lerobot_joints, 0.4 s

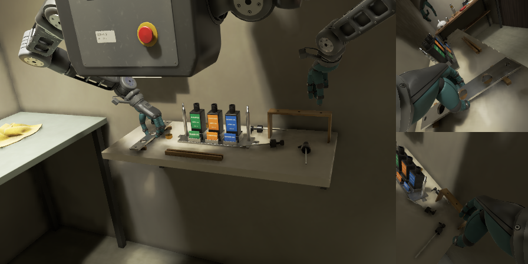R joints 23 101 -55 135 46 -29 43, 376 -341 203, -1 -1 -100, 94 34 -1, 52, tips 15 13 124, 24 80 125, 7 80 126, -10 40 66. L joints 40 65 -79 93 112 -45 -87, 398 295 22, 1 0 -100, -1 100 0, 34, tips 15 -22 124, 23 -71 125, 6 -71 125, -10 -41 61. Torso joints 623. Base. Camera -694 -448 545, 83 41 -38, 40 -91 -10
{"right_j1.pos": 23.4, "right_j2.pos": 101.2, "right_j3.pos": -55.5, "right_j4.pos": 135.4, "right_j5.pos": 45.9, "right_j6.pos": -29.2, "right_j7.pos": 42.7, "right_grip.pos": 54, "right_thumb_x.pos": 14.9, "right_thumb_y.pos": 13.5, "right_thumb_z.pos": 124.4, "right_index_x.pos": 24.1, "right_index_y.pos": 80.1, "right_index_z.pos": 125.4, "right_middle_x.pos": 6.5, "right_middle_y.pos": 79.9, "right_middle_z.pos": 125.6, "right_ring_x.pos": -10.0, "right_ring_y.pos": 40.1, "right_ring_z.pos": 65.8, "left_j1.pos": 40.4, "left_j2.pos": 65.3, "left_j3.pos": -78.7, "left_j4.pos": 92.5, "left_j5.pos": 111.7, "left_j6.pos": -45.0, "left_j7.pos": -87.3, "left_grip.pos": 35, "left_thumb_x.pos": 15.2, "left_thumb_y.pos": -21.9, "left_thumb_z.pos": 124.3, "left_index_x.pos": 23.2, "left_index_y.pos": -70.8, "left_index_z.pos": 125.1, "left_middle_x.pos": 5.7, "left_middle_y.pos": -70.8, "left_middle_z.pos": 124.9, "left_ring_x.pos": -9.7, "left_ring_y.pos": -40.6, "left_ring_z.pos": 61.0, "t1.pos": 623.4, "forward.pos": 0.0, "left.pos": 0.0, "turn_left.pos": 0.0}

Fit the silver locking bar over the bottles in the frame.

{"right_j1.pos": 23.4, "right_j2.pos": 101.1, "right_j3.pos": -55.5, "right_j4.pos": 135.4, "right_j5.pos": 45.8, "right_j6.pos": -29.2, "right_j7.pos": 42.8, "right_grip.pos": 53, "right_thumb_x.pos": 14.8, "right_thumb_y.pos": 13.7, "right_thumb_z.pos": 124.3, "right_index_x.pos": 24.1, "right_index_y.pos": 80.6, "right_index_z.pos": 125.4, "right_middle_x.pos": 6.5, "right_middle_y.pos": 80.1, "right_middle_z.pos": 125.6, "right_ring_x.pos": -10.0, "right_ring_y.pos": 40.0, "right_ring_z.pos": 65.8, "left_j1.pos": 40.9, "left_j2.pos": 67.0, "left_j3.pos": -78.6, "left_j4.pos": 95.7, "left_j5.pos": 110.5, "left_j6.pos": -44.0, "left_j7.pos": -83.7, "left_grip.pos": 20, "left_thumb_x.pos": 18.2, "left_thumb_y.pos": -54.2, "left_thumb_z.pos": 113.3, "left_index_x.pos": 21.6, "left_index_y.pos": -53.3, "left_index_z.pos": 120.2, "left_middle_x.pos": 5.2, "left_middle_y.pos": -54.4, "left_middle_z.pos": 119.0, "left_ring_x.pos": -9.7, "left_ring_y.pos": -40.6, "left_ring_z.pos": 58.5, "t1.pos": 623.4, "forward.pos": 0.0, "left.pos": -0.1, "turn_left.pos": 0.0}
